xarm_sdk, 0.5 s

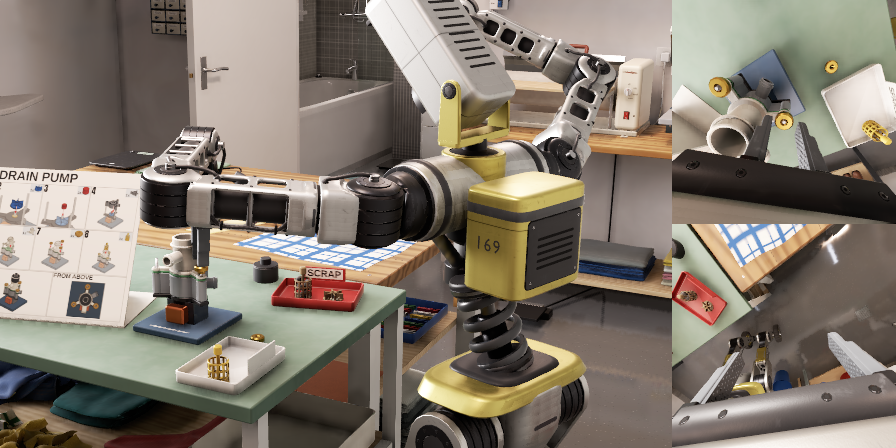R 370 -349 360, 0 0 -100, 0 -100 0, 110. L 467 242 155, 5 0 -100, -93 37 -4, 31. Base. Camera -959 1225 704, 71 -65 -27, -68 -73 0
right.set_servo_cartesian([369.7, -349.5, 359.7, -180.0, 0.0, 0.0])
right.set_gripper_position(850)
left.set_servo_cartesian([466.6, 242.1, 154.6, -177.5, 0.9, -111.9])
left.set_gripper_position(239)
base.move(0.0, 0.0, 0.0)

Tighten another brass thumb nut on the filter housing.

right.set_servo_cartesian([369.6, -349.6, 359.4, -180.0, 0.0, -0.1])
left.set_servo_cartesian([468.1, 241.8, 154.4, -178.0, -2.0, -45.8])
base.move(0.0, -0.1, 0.0)
